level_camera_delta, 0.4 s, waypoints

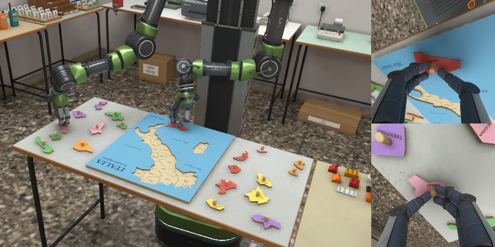R -468 799 1376, 0 100 0, 60 0 -80, 4, tips 0 -12 145, 12 12 146, -12 7 146. L 15 792 1415, -25 97 0, 62 17 -77, 16, tips 0 17 146, 12 -17 147, -12 -15 147. Base. Camera 828, 3 49 87, 100 -6 0

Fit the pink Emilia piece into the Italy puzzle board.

R501479499500500500498t500502499i500498499m500501500 L512473493500501499501t500500500i500500500m500499500
